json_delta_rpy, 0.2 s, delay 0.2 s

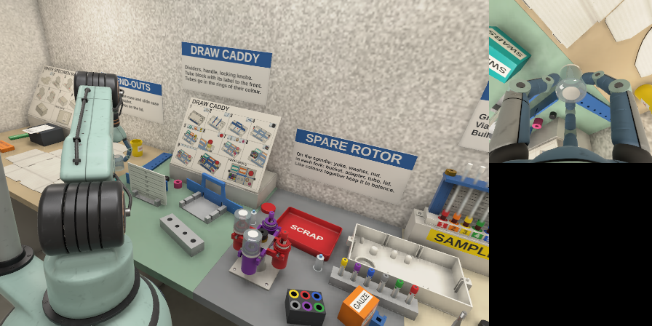R 439 518 941, 1 0 -100, 95 32 1, 40, tips 0 -27 146, 25 14 146, -25 14 146. Base. Camera -231 -401 1474, 81 39 -44, 47 -88 8

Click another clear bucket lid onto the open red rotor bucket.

{"arm": {"position": {"x": -0.8, "y": -10.8, "z": 46.1}, "rotation": {"roll": 0.2, "pitch": -0.1, "yaw": 0.0}, "grip": 0.18}}
